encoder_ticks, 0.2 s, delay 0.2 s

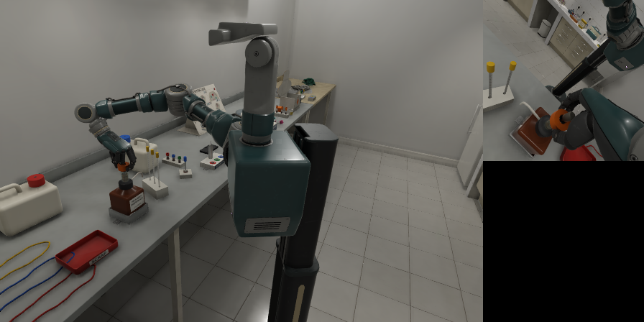R joints 108 56 -119 69 123 -112 -148, 475 -386 218, 1 0 -100, -94 35 -1, 34, tips 17 21 124, 24 71 125, 7 69 124, -10 43 56, -22 42 51. Torso joints 709. Base. Camera 179 655 745, -13 -89 -43, -99 11 5
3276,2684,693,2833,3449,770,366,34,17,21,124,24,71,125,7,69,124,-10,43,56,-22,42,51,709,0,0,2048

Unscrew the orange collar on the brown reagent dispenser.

3276,2683,691,2835,3447,769,372,37,17,19,124,24,73,125,7,71,124,-11,42,56,-22,42,51,709,0,0,2048
